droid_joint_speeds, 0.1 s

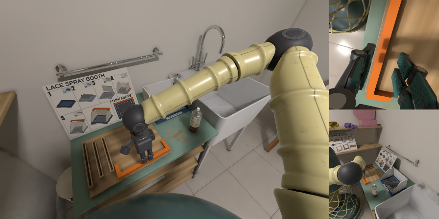R joints 111 14 76 133 -81 -70 -10, 402 113 79, 2 0 -100, 83 56 1, 40. Torso joints 525. Base. Camera 133 6 599, 73 5 -68, 7 -100 0

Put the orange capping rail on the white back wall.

[-0.07, -0.06, -0.10, 0.03, -0.17, 0.05, 0.05, 0.64, -0.004, 0.000, 0.000, 0.00]
